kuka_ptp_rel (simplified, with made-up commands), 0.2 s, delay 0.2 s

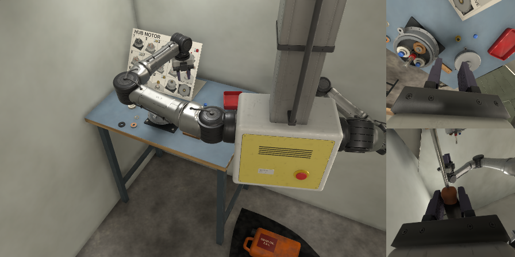R joints 41 37 -46 114 121 -41 -56, 454 -27 1008, -2 100 0, -100 -2 0, 31. L joints 96 71 -87 106 94 -97 -126, 476 417 1015, 1 0 -100, 32 -95 0, 34. Torso joints 270. Base. Camera -793 140 1922, 71 14 -69, 15 -99 -4

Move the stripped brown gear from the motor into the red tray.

R: GRIP(25.0)
L: PTP_REL {A1 -1.60, A2 4.69, A3 -0.01, A4 0.86, A5 -0.85, A6 1.63, A7 -11.06}
